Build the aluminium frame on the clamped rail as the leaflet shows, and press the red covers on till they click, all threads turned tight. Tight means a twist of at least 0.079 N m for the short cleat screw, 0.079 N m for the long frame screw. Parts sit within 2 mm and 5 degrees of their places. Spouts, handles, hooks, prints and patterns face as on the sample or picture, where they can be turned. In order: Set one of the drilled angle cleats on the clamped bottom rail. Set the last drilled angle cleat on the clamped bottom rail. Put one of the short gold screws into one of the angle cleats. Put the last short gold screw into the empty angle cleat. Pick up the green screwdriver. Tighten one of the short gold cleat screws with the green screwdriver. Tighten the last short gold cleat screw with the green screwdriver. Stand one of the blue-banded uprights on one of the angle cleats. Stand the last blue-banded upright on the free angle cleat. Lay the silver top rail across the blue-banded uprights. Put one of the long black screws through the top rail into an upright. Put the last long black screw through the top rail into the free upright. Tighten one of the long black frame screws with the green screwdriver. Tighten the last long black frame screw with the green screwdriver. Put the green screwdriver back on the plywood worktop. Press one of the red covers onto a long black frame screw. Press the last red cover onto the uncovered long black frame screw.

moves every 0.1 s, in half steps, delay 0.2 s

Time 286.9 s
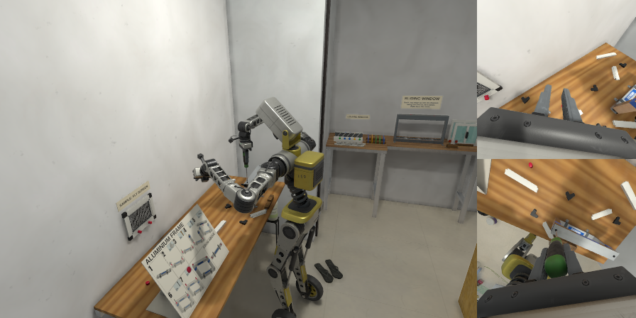C523 R502675654500600500453500588028e550619708 L435678607458564564590519540022e498660514

R500500500500394500500
R500500500500394500500e488526507
R502500499500392500500
R499500498500392500500
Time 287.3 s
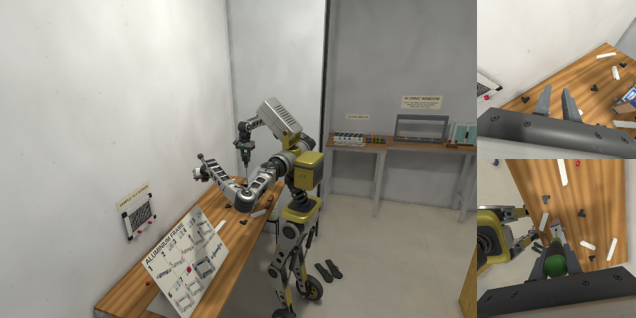C523 R502675654500600500402500518028e547626711 L435678606458564564590519540022e498661514

R500500500502394499500
R500500500502394499500
R502500499500392500500e490524503
R500500500500392500500
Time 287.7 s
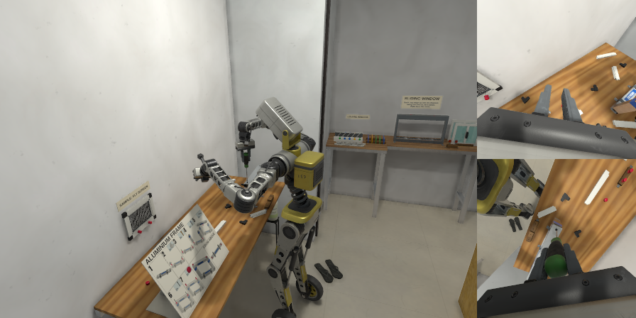C523 R502675654500600500413500450028e544632712 L435678606458564564590519540022e498661514

R500500500500394500500e498506501
R500500500500402500500e503494500
R500506500500438500500
R500512500500484500500
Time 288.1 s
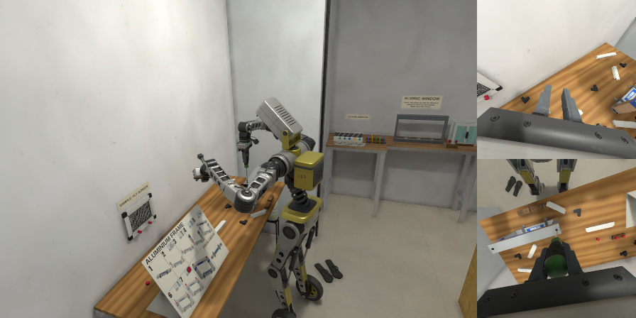C523 R502675654500600500473500404028e543634712 L435678606458564564590519540022e498661514

R500510500500540500500
R500506500500586500500
R500504500500606500500e512472496
R498504501500610500500
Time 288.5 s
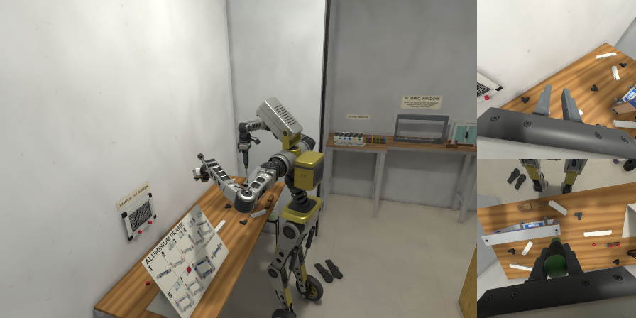C523 R502676654500600500445500417028e544633712 L435678606458564564590519540022e498661514

R498504501500610500500
R498504501500610500500
R500504500500610500500
R500504500500610500500e513470490
